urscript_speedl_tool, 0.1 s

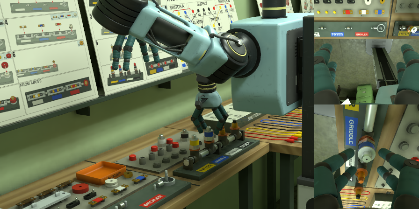R 153 490 1694, 5 99 11, -89 0 46, 39, tips 19 -28 131, 19 28 131, -19 28 131, -19 -27 131. L -67 208 1403, 0 100 0, 60 0 80, 112, tips 19 66 131, 19 -66 131, -19 -66 131, -19 66 131. Base. Camera 597, -1 23 97, 100 5 0

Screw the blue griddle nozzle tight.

speedl(in_tool([0.006, 0.035, 0.007, -0.26, 0.01, -2.04]), a=5) # right
rq_move(166) # right
set_thumb([0.000, 0.000, 0.000]) # right
set_index([0.000, 0.000, 0.000]) # right
set_middle([0.000, 0.000, 0.000]) # right
set_ring([0.000, 0.000, 0.000]) # right
speedl(in_tool([0.000, 0.000, 0.000, 0.00, 0.00, 0.00]), a=5) # left
rq_move(0) # left
set_thumb([0.000, 0.000, 0.000]) # left
set_index([0.000, 0.000, 0.000]) # left
set_middle([0.000, 0.000, 0.000]) # left
set_ring([0.000, 0.000, 0.000]) # left
set_base([0.000, 0.000, 0.00])
